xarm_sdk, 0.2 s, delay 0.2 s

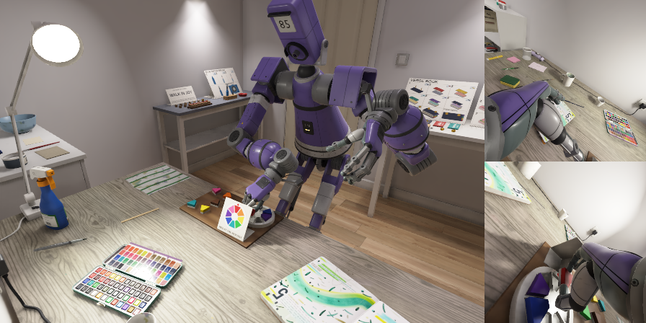R 516 60 792, 20 -29 -94, 98 0 21, 16, tips 17 25 107, 17 66 108, 6 45 63, -10 43 56. L 483 324 1057, 47 -62 -62, -69 -70 18, 96, tips 15 12 123, 21 -106 124, 4 -106 125, -13 -107 122. Base. Camera 1134 571 1342, -69 -61 -40, -66 75 -1
right.set_servo_cartesian([515.8, 59.8, 792.1, 167.4, 16.6, 86.3])
right.set_gripper_position(138)
right.move_thumb(17.2, 25.3, 106.7)
right.move_index(17.2, 66.5, 108.0)
right.move_middle(6.2, 45.3, 62.5)
right.move_ring(-9.9, 43.1, 55.8)
left.set_servo_cartesian([483.4, 324.5, 1057.4, 164.2, -49.7, -32.5])
left.set_gripper_position(850)
left.move_thumb(15.0, 12.0, 123.1)
left.move_index(21.1, -105.6, 124.2)
left.move_middle(4.0, -106.2, 125.3)
left.move_ring(-12.6, -106.9, 121.5)
base.move(0.0, 0.0, 0.0)

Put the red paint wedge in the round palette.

right.set_servo_cartesian([518.2, 61.3, 789.4, 167.6, 17.1, 86.2])
right.set_gripper_position(3)
right.move_thumb(16.9, 30.5, 104.2)
right.move_index(18.3, 58.1, 104.6)
right.move_middle(6.2, 44.5, 63.1)
right.move_ring(-9.9, 43.1, 55.7)
